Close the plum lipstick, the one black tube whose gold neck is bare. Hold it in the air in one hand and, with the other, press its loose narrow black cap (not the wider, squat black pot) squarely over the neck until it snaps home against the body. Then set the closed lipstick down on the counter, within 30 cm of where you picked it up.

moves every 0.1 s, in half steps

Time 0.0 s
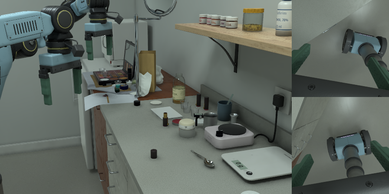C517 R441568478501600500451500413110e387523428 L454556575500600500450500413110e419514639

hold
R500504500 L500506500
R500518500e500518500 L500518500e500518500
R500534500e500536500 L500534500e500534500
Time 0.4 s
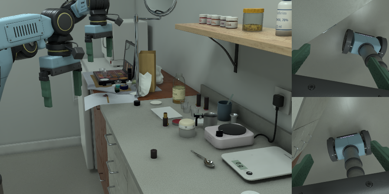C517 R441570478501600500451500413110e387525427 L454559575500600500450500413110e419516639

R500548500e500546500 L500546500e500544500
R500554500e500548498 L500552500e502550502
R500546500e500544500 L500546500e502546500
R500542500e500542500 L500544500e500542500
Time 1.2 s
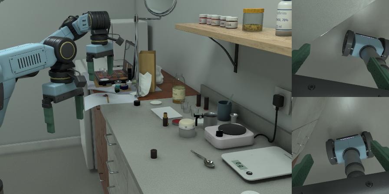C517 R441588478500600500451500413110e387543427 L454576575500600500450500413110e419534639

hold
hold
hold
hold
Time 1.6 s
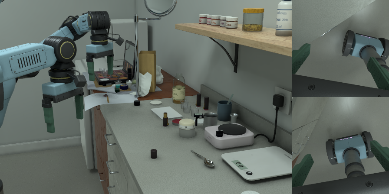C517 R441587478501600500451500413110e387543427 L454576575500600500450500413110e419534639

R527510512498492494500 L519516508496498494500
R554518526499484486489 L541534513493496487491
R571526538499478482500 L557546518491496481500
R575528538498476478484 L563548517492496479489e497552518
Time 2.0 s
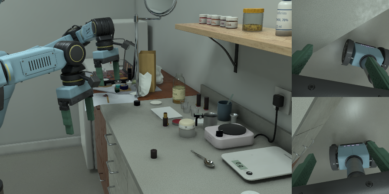C517 R453592484511599500462504408092e391545433 L464584578510599495452500412094e420545642

R575528536498474476500 L565548515492496477500e479508514
R577528536498474476487 L569550519490494475486
R575532536498474476500 L571552518488494473500
R573532536498472474490 L571552516488494471489
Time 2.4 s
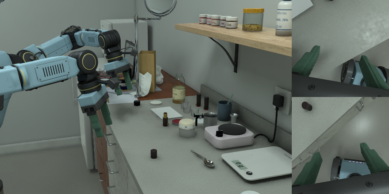C517 R469598492528596502482507402067e396550442 L479595581528595488456501410069e416545645

R570532534500472474500 L569550511488494471500
R566532531500472476496 L565548509488494473495
R562534529498472476500 L566546507488494471500
R558532529498474474500 L562544503488494471500
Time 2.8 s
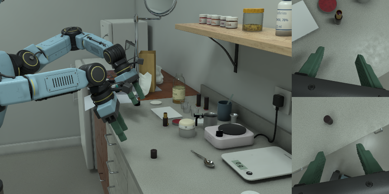C517 R481604498541591508502508400060e399556449 L491604583545587482460502408061e415546645

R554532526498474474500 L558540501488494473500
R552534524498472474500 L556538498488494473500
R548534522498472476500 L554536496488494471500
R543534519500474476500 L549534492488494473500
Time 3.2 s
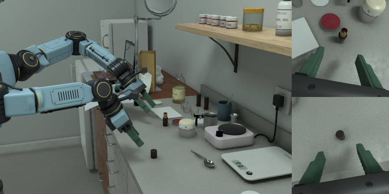C517 R493611503555582516523504403060e400564453 L504612582563574477465501406061e418551645

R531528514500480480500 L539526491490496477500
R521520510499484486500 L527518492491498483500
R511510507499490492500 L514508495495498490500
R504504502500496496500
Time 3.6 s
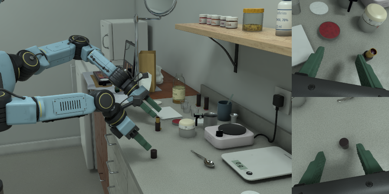C517 R498616506561576523535500406060e401569455 L510617581572564474467500406061e420556644

L500500500
R500500498 L500500500
hold
R508506501500504498500 L495504486500498500500
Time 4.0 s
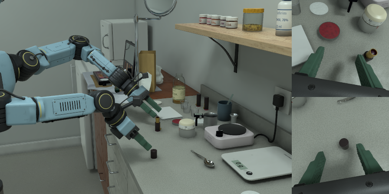C517 R498616505562575523535500406060e400569455 L510617580573564475467500405061e420556644

R516512499500508496495 L487508467500496498497
R520516500502508496500 L486512453498494496500
R522516500502508494494 L488514451498494496492
R522518500502510494500 L496520452498494494500
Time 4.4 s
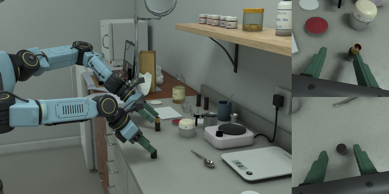C517 R503620505566573520529500404049e401571459 L507619571575562477471500404052e424562642

R522518502500510494495 L503522456498492494493
R518516501500508496500 L511526463498492496500
R514514503 L518524475498494496500
R510510501500502498500 L517520485
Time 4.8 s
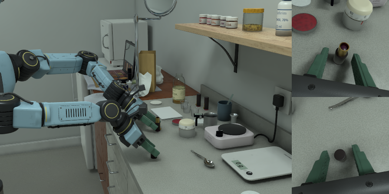C517 R506623506568571517524500403044e401574466 L510625564578559480476500403045e430573637

R506508502 L512514495
L508506499
R500502500500500500497 L502502498500500500497
hold
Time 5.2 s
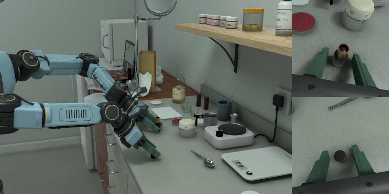C517 R507624506569571517524500403041e401575467 L512626563579559481476500403042e431575636

R500500500500500500460
R500500500500500500460 L500500500500500500460
L500500500500500500460
L500500500500500500472
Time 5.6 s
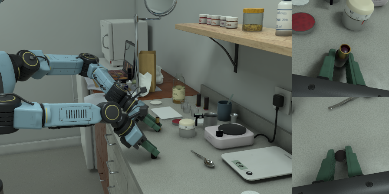C517 R507624506569571517524500403021e401575467 L512626563579559481476500403020e431575636

hold
hold
R500498500
R500484500 L500484500
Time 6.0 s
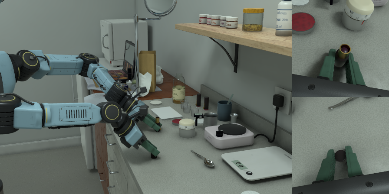C517 R507623506569571517524500403021e401575467 L511626563578559481476500403020e431575636

R500466500 L500466500
R500454500 L500454500
R500454500 L500454500
R500470498 L500470502
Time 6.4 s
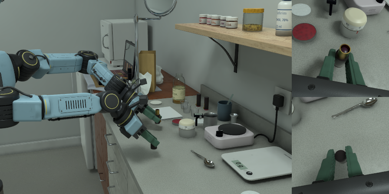C517 R507614506569571517524500403021e402570465 L512616563579559481476500403020e430572637

L500488500
hold
R502500500
hold
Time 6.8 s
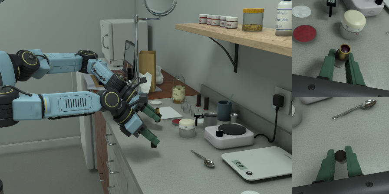C517 R507614506569571517524500403021e402569465 L511616563579559481476500403020e430572637

L500500500
hold
R497500508500498500500 L497500490500506500500
R494500520500496500500 L492500475500514500500
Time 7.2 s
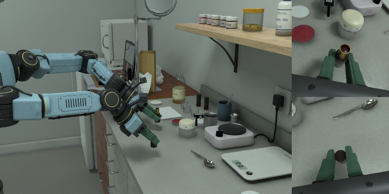C517 R507614507569571518525500403021e402569465 L511616562578559478473500404020e430572637

R492494529500492500500 L487500461500522500500
R489486533500488500500 L484498451500530500500
R490478531500488500500 L484496449500532500500
R490470529500490500500 L484496449500534500500
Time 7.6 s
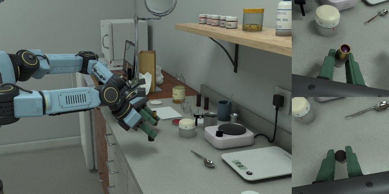C517 R504610514567571523533500405021e402568466 L508615551571559462453500412020e431573636

R490464525500492500500 L484494453500534500500
R492462519500492500500 L483492457500534500500
R493462513500492500500 L483490459500532500500
R493462513502492500500 L485488461500532500500
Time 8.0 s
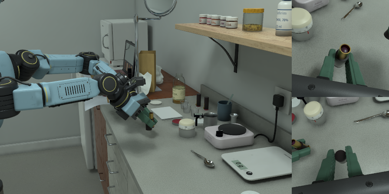C517 R502602518566571527538500408021e402564466 L504613542560559445432500426020e432573635

R493460513502494500500 L485488463500534500500
R493462513500494500500 L485488463500534500500
R491462515500492500500 L485490463500534500500
R490464519500492500500 L483492461500534500500
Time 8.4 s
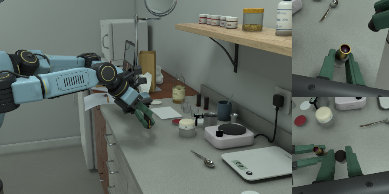C517 R501593521564570531543500410021e402560466 L501611533544559432416500446020e434574633

R488476523500492500500 L481494458500532500500
R486488527500492500500 L481498460500528500500
R488500521500494500500 L487500467500522500500
R493506515500496500500 L490502475500514500500
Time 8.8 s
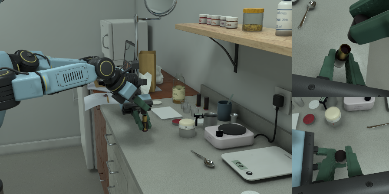C517 R498591526562570534548500412021e402558466 L498611526531558425407500462020e438578629

L495502486500508500500
R500502504
hold
hold
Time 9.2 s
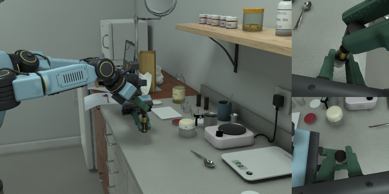C517 R498592527562570534548500412021e402559467 L497611524529558424406500465020e439579627

R502506502
R504512504
R502512504
R502508500
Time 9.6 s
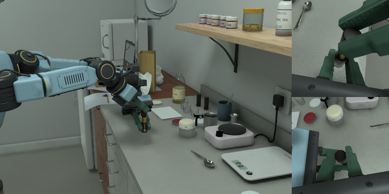C517 R498594528562570534548500412021e402560468 L497611524529558424406500465020e439579628

R500504498 L498500500
hold
hold
hold
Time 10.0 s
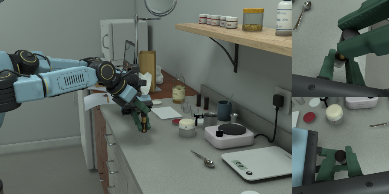C517 R498594527562570534548500412021e402560468 L497611524529558424406500465020e439579628

R500502500
R500504500
R500510500
R500514500
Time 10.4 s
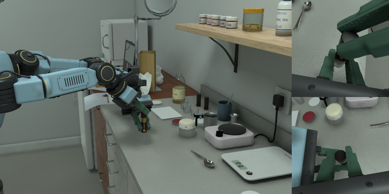C517 R498596527562571534548500412021e402560468 L497611524529559424407500465020e439579628

R500518500
R500522500
R500524500
R500526500
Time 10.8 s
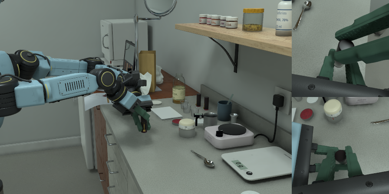C517 R498600527562570534548500412021e402563467 L497611524529559424407500465020e439579628

R500524500
R500524498
R500524498
R500524498498500502500
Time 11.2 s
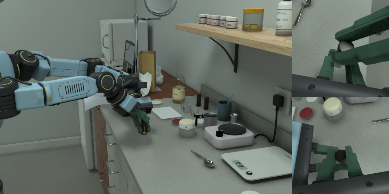C517 R498602528563570535548501412021e402564467 L497613525528560425407500464020e439579627

hold
R500518498
R500506498
R500494498
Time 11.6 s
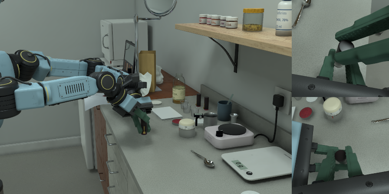C517 R498601527563570535548500412021e402564467 L497612524528559425407500464020e439579627

R500488500
R500490502
R500494502
R500498500
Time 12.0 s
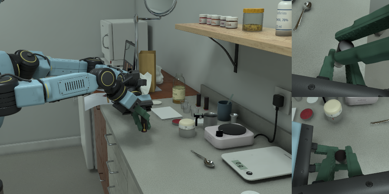C517 R498600527562570534548500412021e402562468 L497610524529558424406500465020e439579628

hold
hold
R500500500500500500510
R500498500500500500508
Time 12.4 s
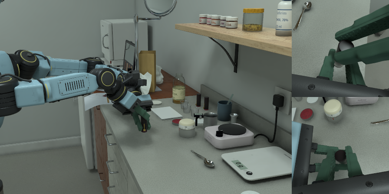C517 R498600527562570534548500412021e402563468 L497611524529558424407500465020e439579628

hold
hold
hold
hold
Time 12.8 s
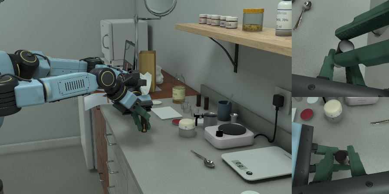C517 R499599527562570534548500412028e402562468 L497611524529558424406500465020e439579628

hold
hold
R492492495
R477478486
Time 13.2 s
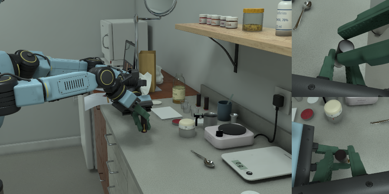C517 R497598527562571534548500412029e402562466 L497611524529558424406500465020e439579628

R460464475500504500504 L502500504500496500500
R443454465500510500500 L503500512502488500500
R435456463500514502523e482460424 L508500531500480500500
R433466461500520502500e479468432 L516502553500472500500
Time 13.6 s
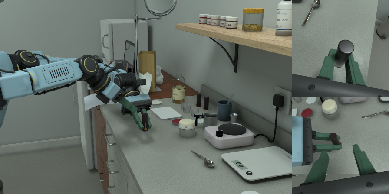C517 R487590520564570530542500409047e399554451 L498611528535559427410500457020e437577630

R445480466500522502513e482474450 L524506574500466500500
R460490475500518500500 L531510587500464500500
R477498484500512500500 L537518593500464500500
R490502493 L539524593500466500500
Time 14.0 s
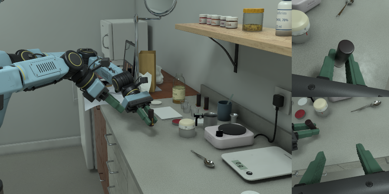C517 R477587515568570521530500405060e396550443 L504613545553559439424500435020e430570637

L535530585500466500500
L529536570500466500500
L520538552500472500500
L514538529500482500500
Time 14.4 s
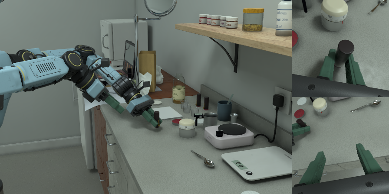C517 R477587514568570521530500405060e396550443 L511622562566559453442500418020e427567640

L507532513
L502524504
L500512502
hold
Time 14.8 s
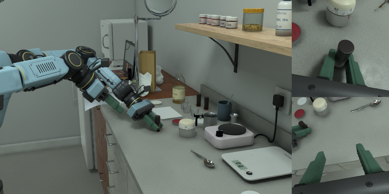C517 R477587514568570521530500405060e396550443 L511626563567559454444500417020e427568640

hold
L500504500500498500522
hold
hold
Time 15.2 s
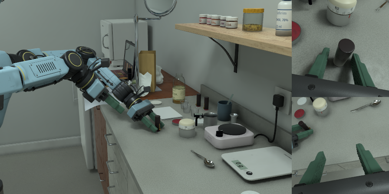C517 R477587514568571521530500405060e396550443 L511626563567559455445500417042e427569639

hold
L492492503502500500503
L481480513
L468466524500500500507
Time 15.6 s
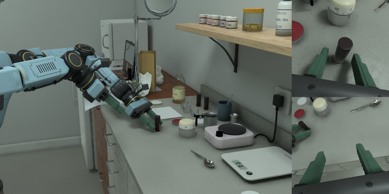C517 R477587514568571521530500405060e396550443 L509623564568559456445501417051e426566641

L456454529
L449446532500500500506e450434526
L451442532
L458444529498502500504
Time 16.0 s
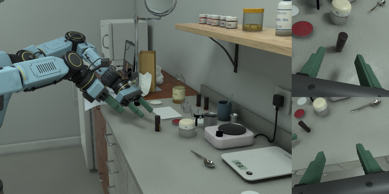C517 R477587514568571521530500405060e396550443 L498612571568559456445500417062e416552646

R500498500 L468454522
L481470513
L492488505
hold
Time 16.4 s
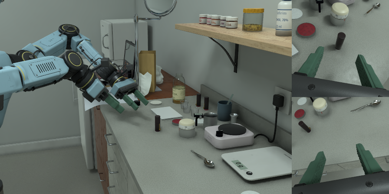C517 R477587514568570521530500405060e396550443 L494606574567559455444500417062e409544647

hold
hold
hold
hold
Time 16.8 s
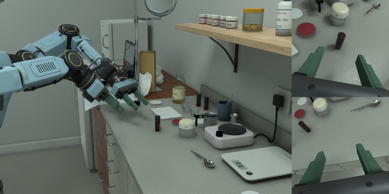C517 R477587514568570521530500405060e396550443 L494606574567558455444500417062e409544647

hold
hold
hold
hold
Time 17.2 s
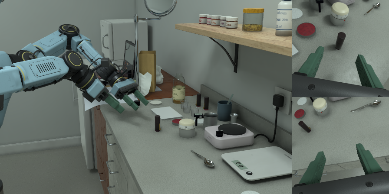C517 R477587514568570521530500405060e396550443 L494606574567559455444500417062e409544647

hold
hold
hold
hold
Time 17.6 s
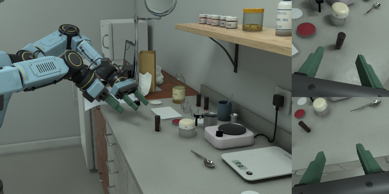C517 R477587514568570521530500405060e396550443 L494606574567559455444500417062e409544647

hold
hold
hold
hold
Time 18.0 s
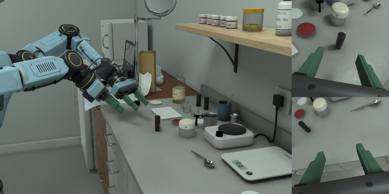C517 R477587514568570521530500405060e396550443 L494606574567559455444500417062e409544647

done
